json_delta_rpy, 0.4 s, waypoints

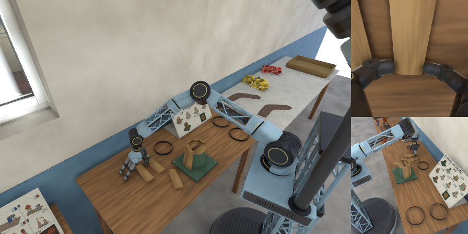R 825 181 7, 0 0 -100, 38 93 0, 46, tips 0 -36 159, 30 123 159, 0 33 161, -30 123 158. Base. Camera 166 912 1130, 38 -71 -59, -88 -48 2

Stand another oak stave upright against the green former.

{"arm": {"position": {"x": 0.0, "y": 0.0, "z": 4.0}, "rotation": {"roll": 0.1, "pitch": -0.1, "yaw": -0.4}, "grip": 0.17, "thumb": {"thumb_x": 0.0, "thumb_y": 4.1, "thumb_z": -2.9}, "index": {"index_x": 0.0, "index_y": -9.7, "index_z": 7.4}, "middle": {"middle_x": 0.0, "middle_y": -5.4, "middle_z": -2.5}, "ring": {"ring_x": 0.0, "ring_y": -13.1, "ring_z": 9.7}}, "base": {"forward": 0.3, "left": 0.0, "turn_left": -0.1}}
